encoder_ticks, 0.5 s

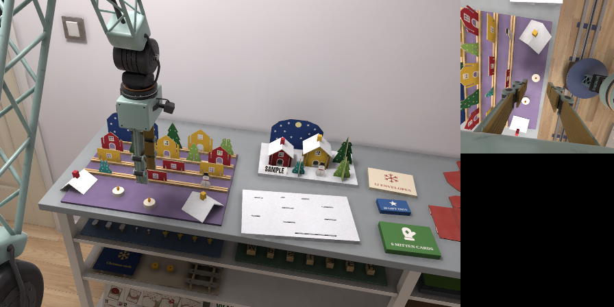R joints 3 27 127 0 27 85, 608 -35 155, 0 0 -100, -100 -3 0, 58. Torso joints 106. Camera -255 -398 857, 81 12 -57, 18 -98 5
2087,2351,3493,2047,2350,3016,58,106

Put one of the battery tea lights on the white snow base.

2087,2341,3491,2047,2361,3016,58,55
